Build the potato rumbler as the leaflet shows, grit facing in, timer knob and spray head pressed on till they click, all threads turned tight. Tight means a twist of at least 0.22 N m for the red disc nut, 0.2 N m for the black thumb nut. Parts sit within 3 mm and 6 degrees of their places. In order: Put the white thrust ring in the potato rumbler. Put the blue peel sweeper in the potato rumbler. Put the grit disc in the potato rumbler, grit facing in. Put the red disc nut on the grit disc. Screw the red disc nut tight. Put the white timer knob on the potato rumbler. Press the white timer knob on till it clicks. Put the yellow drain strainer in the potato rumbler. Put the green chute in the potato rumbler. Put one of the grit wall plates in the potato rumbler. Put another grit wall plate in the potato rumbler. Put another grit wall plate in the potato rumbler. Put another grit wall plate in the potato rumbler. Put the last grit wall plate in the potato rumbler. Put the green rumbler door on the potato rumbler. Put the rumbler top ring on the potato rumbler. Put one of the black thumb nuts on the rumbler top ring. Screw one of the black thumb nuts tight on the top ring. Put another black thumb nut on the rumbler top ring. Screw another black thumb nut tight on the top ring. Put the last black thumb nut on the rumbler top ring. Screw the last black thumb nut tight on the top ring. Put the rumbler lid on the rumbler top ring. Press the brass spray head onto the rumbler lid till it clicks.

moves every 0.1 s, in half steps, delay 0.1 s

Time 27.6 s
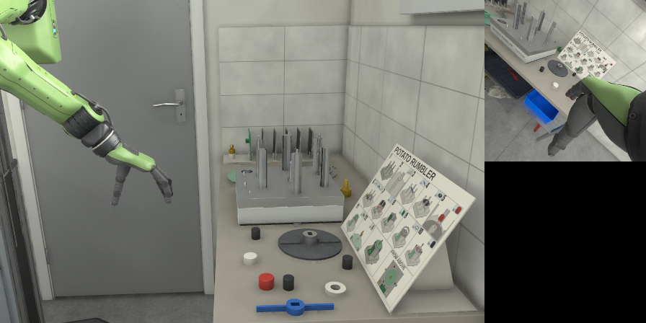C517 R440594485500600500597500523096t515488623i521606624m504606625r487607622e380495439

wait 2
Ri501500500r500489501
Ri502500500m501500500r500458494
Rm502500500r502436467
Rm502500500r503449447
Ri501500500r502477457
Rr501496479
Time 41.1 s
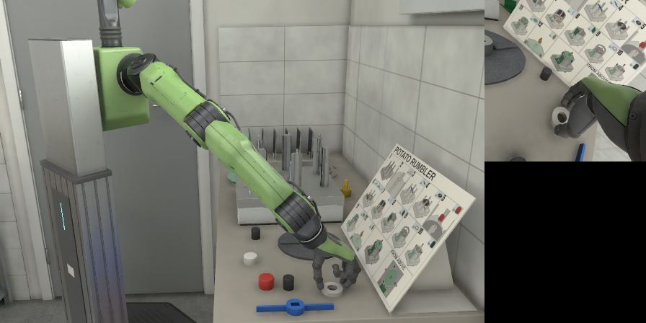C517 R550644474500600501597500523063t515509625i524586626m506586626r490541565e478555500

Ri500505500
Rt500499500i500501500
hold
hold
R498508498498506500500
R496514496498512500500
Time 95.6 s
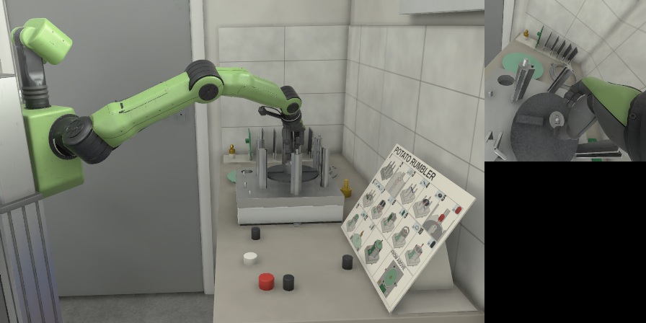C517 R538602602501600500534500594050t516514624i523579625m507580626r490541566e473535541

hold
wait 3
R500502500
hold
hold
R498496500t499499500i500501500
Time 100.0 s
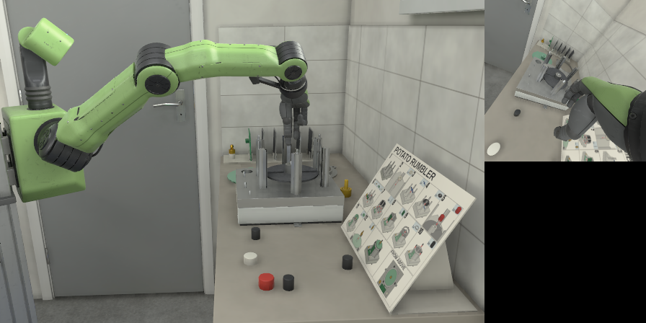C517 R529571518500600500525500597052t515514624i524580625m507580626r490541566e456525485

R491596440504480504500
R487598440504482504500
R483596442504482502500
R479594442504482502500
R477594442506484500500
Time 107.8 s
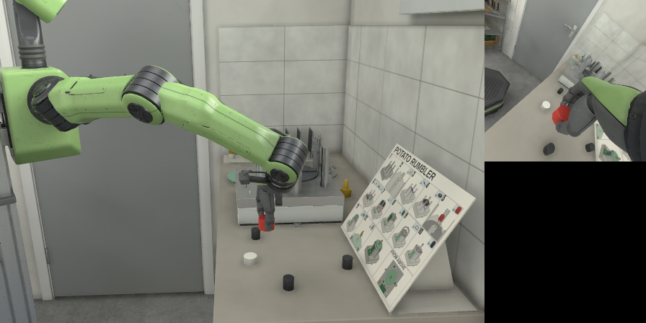C517 R512603479498599513489487599029t515524624i524569625m506568625r490542556e456527461

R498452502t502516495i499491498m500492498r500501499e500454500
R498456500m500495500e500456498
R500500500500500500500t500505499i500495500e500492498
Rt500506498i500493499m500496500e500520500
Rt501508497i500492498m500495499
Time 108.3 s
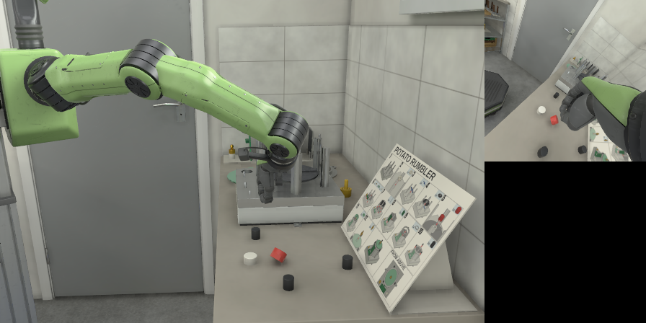C517 R511597479498599512489488599000t517547619i522556623m506554622r490543555e456522461

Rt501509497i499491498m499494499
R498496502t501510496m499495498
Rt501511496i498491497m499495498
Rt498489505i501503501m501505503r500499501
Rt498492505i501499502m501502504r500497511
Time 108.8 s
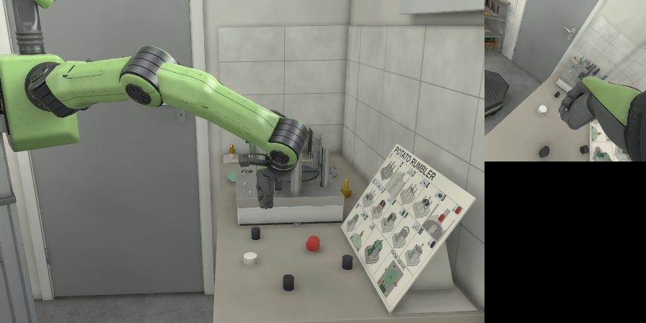C517 R511596479498599513489487599000t516547620i523554624m505551622r490543555e456522461

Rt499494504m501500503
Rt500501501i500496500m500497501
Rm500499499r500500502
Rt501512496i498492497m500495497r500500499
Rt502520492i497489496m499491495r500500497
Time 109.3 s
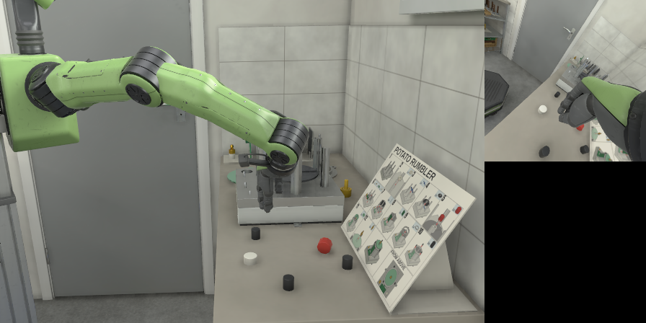C517 R512596479498599513489487599000t515541624i524552625m506552625r490540566e456522461

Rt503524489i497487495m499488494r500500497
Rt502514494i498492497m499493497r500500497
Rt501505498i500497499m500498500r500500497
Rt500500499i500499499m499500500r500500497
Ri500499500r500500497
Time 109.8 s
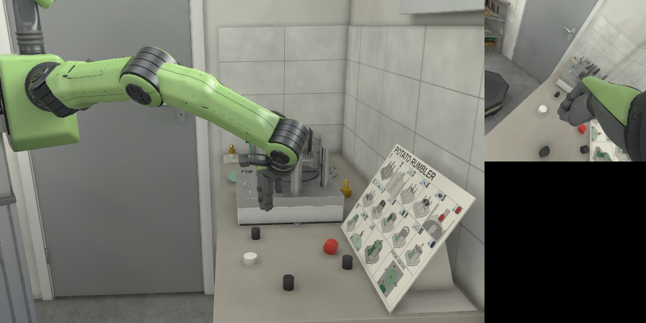C517 R512596479498599513489487599000t515543623i524551625m506550625r490540561e456522461

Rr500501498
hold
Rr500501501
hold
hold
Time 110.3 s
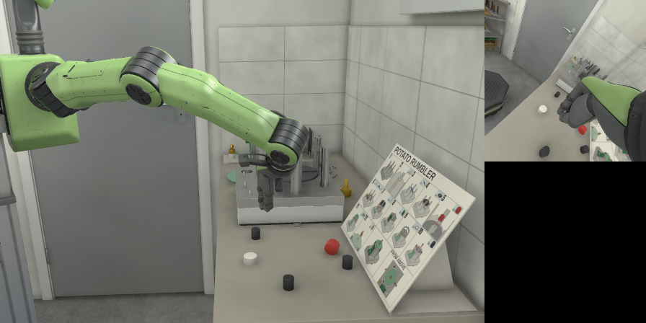C517 R512596479498599513489487599000t515542623i524551626m506551624r490541559e456522461

R498498480506494490500t500502500
R493498456512486478500t500495501i501506501m501507502r500499502
R485502426520478466500t500481502i502519501m501521502r500499504
R477504410523474456500t500471501i502530501m500528501r500499505
R469508404523474448500t500475500i499523499m500524499r500499504
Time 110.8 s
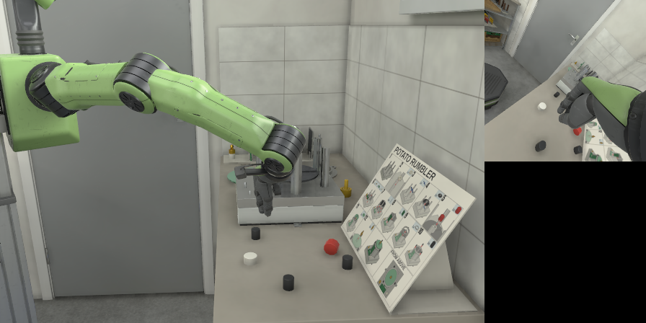C517 R510596469514596523475481595016t515532625i525562627m507563626r490541563e450529454

R461510411523474446500i498515498
R453514417521476444500r500500501
R447516423519478444500
R441520427517482442500
R437522437515484442500
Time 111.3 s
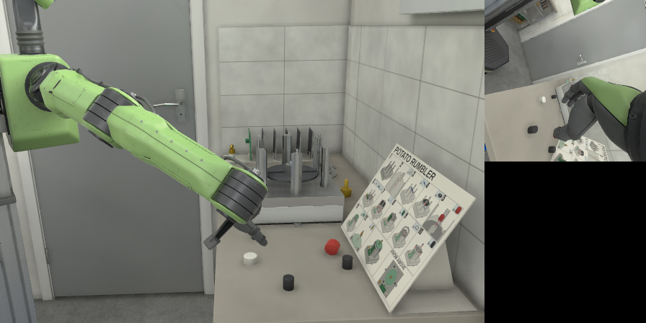C517 R502599449546576545448482584055t515512624i524582625m506582625r490540566e440540445

R445520453511488452500
R458514469508492464500
R478506486504496480500
R492502496
hold
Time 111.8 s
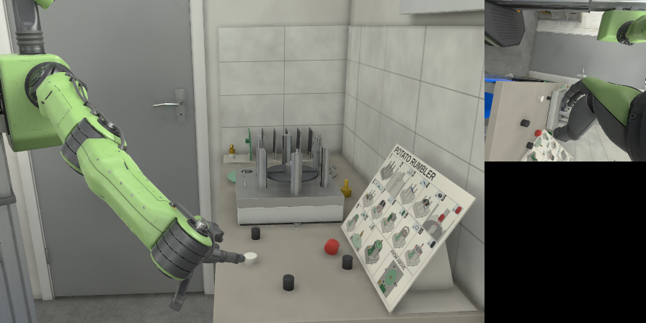C517 R490602438566549557436496577056t515512624i524582625m506582625r490540566e432552441

hold
hold
hold
R502500502
hold
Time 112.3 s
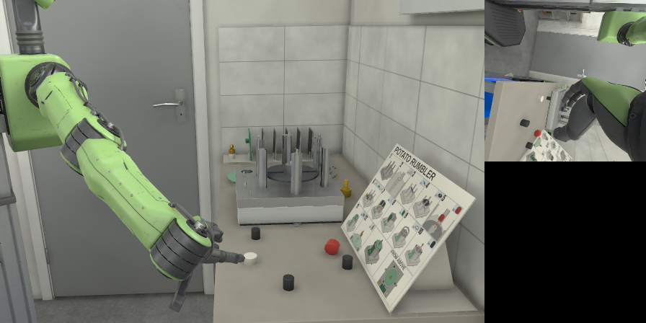C517 R490602438566549557436496577056t515512624i524582625m506582625r490540566e432551441

hold
R500498502
hold
hold
hold
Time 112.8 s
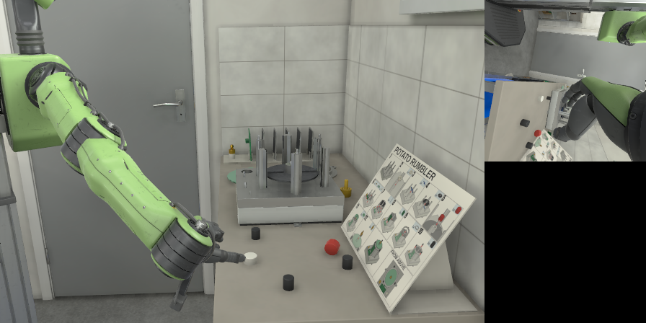C517 R490602438566549557436496577056t515512624i524582625m506582625r490540566e432551441

hold
hold
hold
hold
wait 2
B503500502
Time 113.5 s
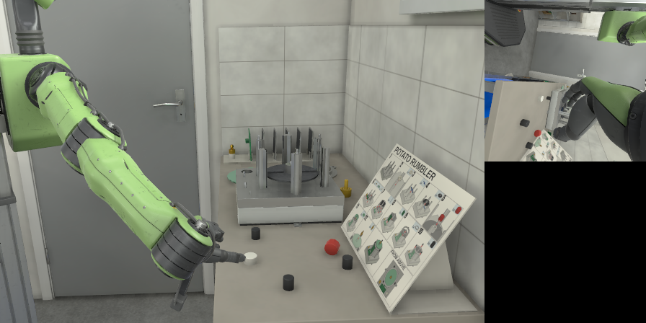C517 R490602438566549557436496577056t515512624i524582625m506582625r490540566e432551441

B512500508
B526500516
B540501525
R508502508 B551502533
R506500508 B559502538
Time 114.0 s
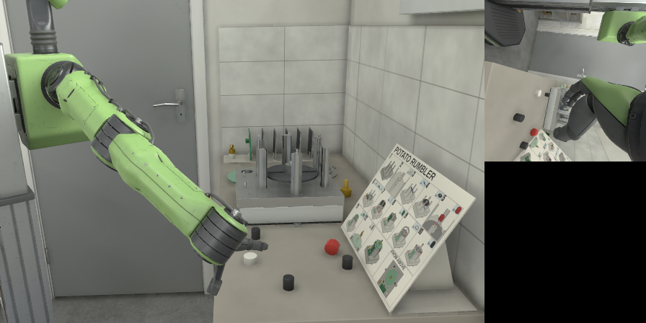C517 R505602452563549561432496573056t515512624i524582625m506582625r490540566e444551450

B563502538
B565502539
B563502539
B557502535
B548502530
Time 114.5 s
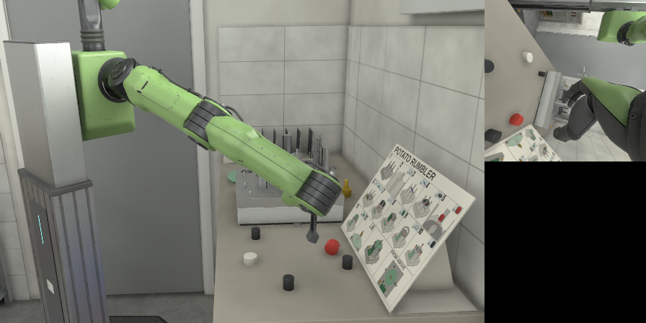C517 R545602499552550569422496562056t515512624i524582625m506582625r490540566e487551490

B537501523
B524501514
R496498494 B510500505
hold
R494498494
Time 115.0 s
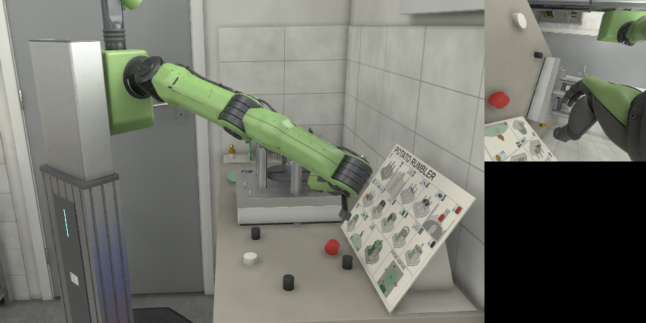C517 R556602515549550572419496558056t515512624i524582625m506582625r490540566e499551503

hold
hold
hold
hold
hold
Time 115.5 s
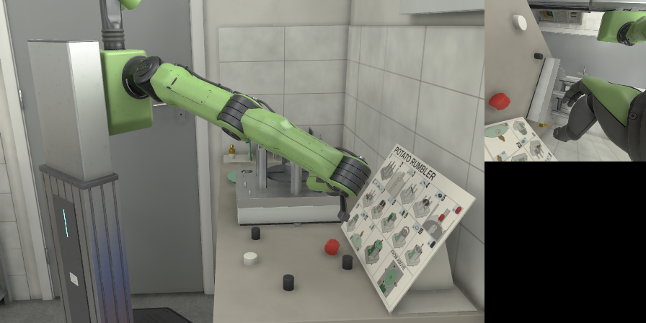C517 R556602514549549572419496558056t515512624i524582625m506582625r490540566e498551503

R506496510
R512492518500498500500
R508494516
R502498506
hold
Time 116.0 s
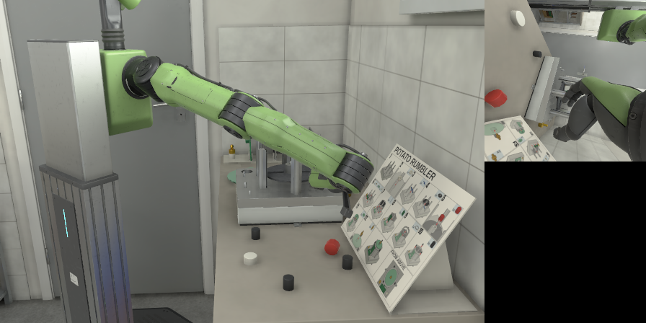C517 R557601517548549572418496558056t515512624i524582625m506582625r490540566e499550503

hold
hold
hold
R500506500e500508500
R500520500e500522500
R500534500e500536500
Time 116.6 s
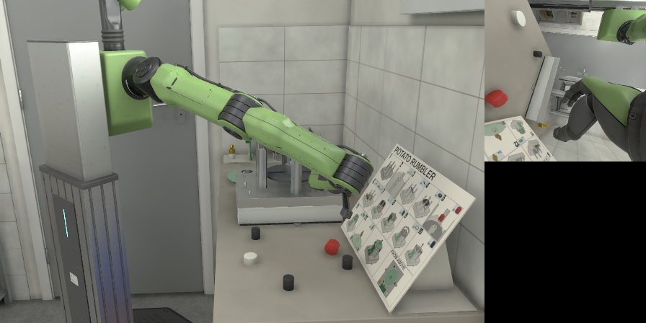C517 R557603516549549572418496558056t515512624i524582625m506582625r490540566e499552503

R500546500e498544500
R500556500e498550498
R500558500e496550498
R500552500e498548498
R502546500e500546500
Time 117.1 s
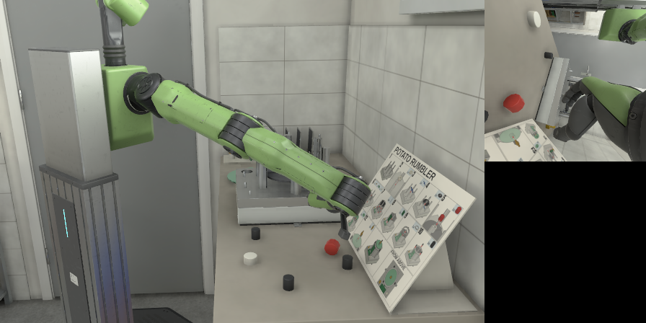C517 R557615516549549572419496558056t515512624i524582625m506582625r490540566e499562503

R502544500e500546500
R502548500e500548500
R500546500e500548500
R500546500e500546500
R502544500e500546500
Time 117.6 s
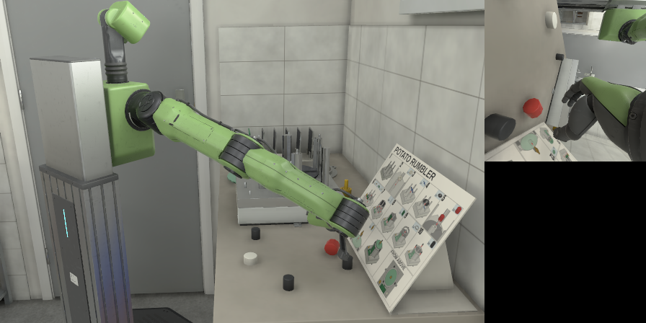C517 R557629517549549572419496558056t515512624i524582625m506582625r490540566e499577503

R502536500e502544502
R500524500e502532502
R500510500
hold
hold
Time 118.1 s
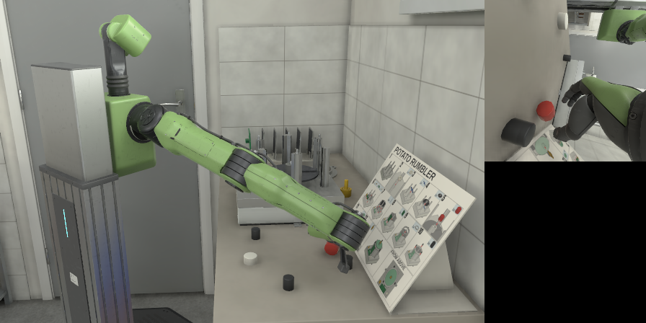C517 R557634516549549572418496558056t515512624i524582625m506582625r490540566e499584503

hold
hold
R500506500500500498500
R500514502500502496500
R498524502500502494500
R498530504500504494500
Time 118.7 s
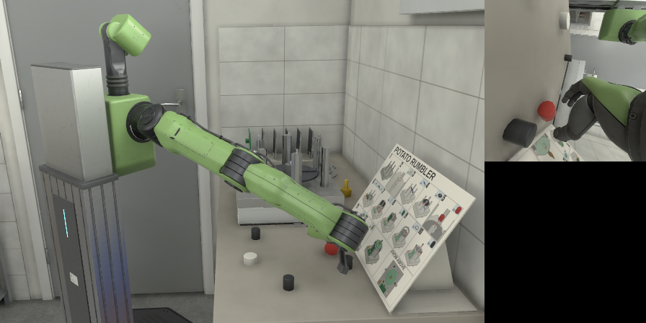C517 R557636517550548572419497558056t515512624i524582625m506582625r490540566e498585503

R500532502500504494500
R500532502498504494500
R498526500498504496500
R498518500498504496500
hold
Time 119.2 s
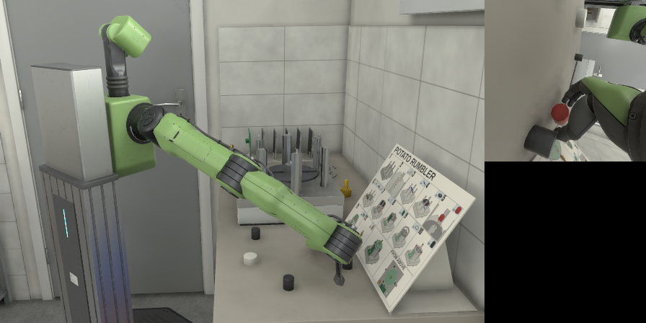C517 R557643517554547570421501561056t515512624i524582625m506582625r490540566e497587502

hold
hold
Rt500507500i500495500m500495500
hold
Ri500495500m500495500
Rt500504500i500495500m500495500
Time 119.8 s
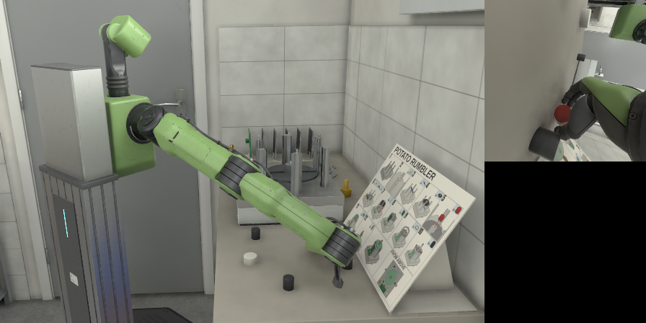C517 R557644517555546569421502561046t515517624i524578625m506578625r490540566e496588501

Rt500503500i500495500m500495500
Rt500503500i500495500m500495500
Rt500504500i500496500m500495500
Rt500504500i500496500m500495500
Rt500501500i500496500m500498500
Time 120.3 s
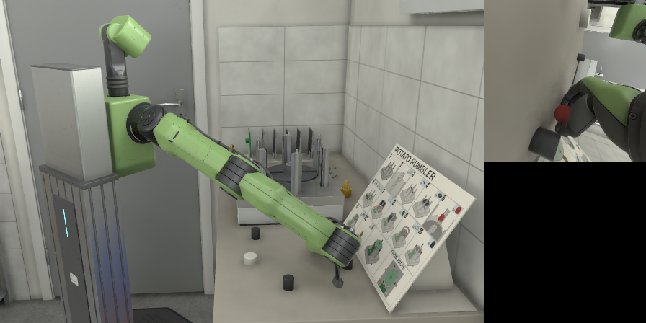C517 R557644517555546569421502561035t515521624i524571625m506571625r490540566e496588501

Rt500499500i500496500m500501500
Rt500506499i500499500m500497499
Rt501517497i499495499m500492498r500500498
Rt502525493i498491497m499488496r500500497
Rt502523494i498490497
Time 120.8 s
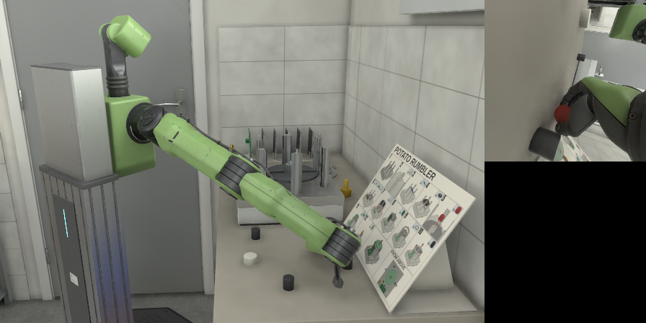C517 R557644517555546569421502561032t515522624i524569626m507570625r490540566e496588501

Rt502523494i499488497m499487496r500500497
R498500502r500500497
Rt501523493i499487497
Rt501524493m500487495r500500497
hold
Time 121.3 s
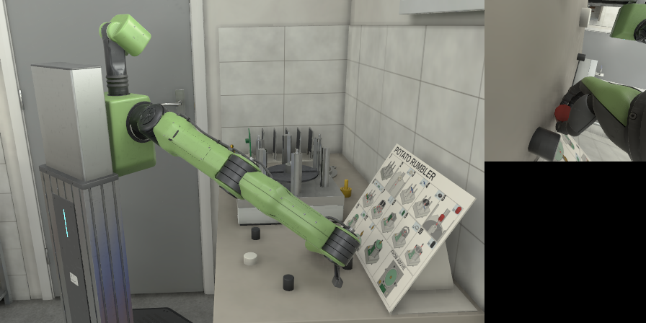C517 R557644517556546569421503562030t515524624i524569625m506569626r490540561e496587501

Rt502525492r500501497
Rt502526492
R500490500e500490500
R500472500m500486495r500501499e500474500
R500458500e500458500
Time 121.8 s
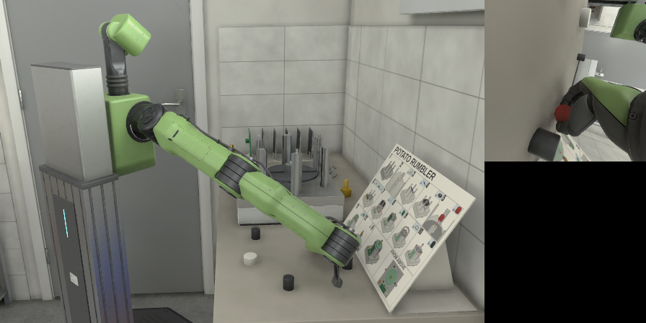C517 R557643517555546569421502562030t515524624i524569625m506569625r490541557e496585501

R498454502e500456500
R498462502r500501499e500462500
R500480500
hold
R500500500
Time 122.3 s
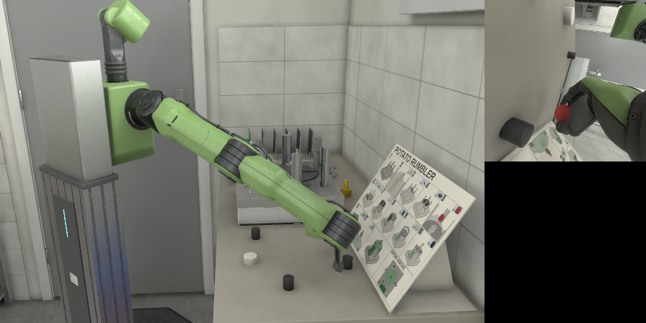C517 R557634517556546569421503562030t515524624i524569625m506569626r490543556e496577501

hold
hold
R502498500496504512500
R504500502490510526500
R508502502485518542500
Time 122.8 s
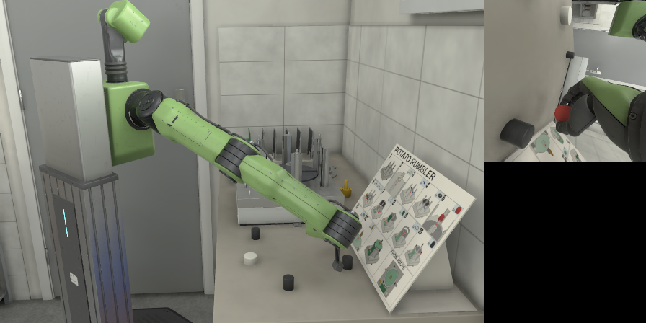C517 R557635517554551567422499563030t515524624i524569625m506569626r490543556e496577501

R508502504481524552500
R506502506481528558500
R504502506481530558500
R504502506479534558500
R504500506479536556500
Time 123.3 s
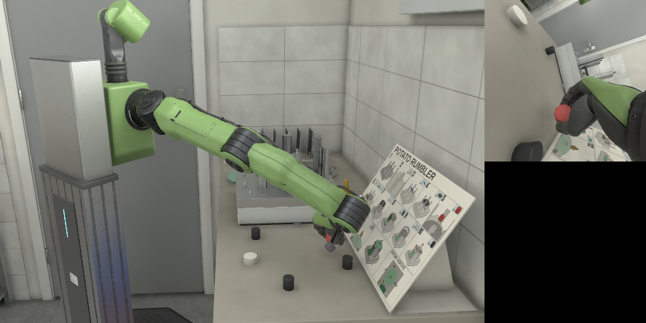C517 R558637517534582545445478581030t515524624i524569625m506569626r490543556e500571503

R502500508481536554500
R500500506481538552500
R500502506481542552500
R498502508481544550500
R498502508483546548500
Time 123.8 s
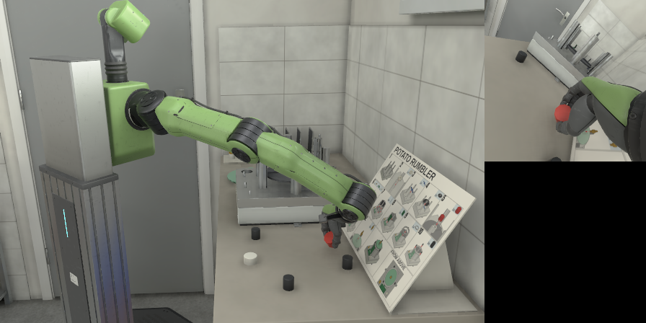C517 R557638518501597522488478597030t515524624i524569625m506569626r490543556e504566507

R500504506485548548500
R502506506487550546500
R502508504489552542500
R502508504491554540500
R502510502493554538500
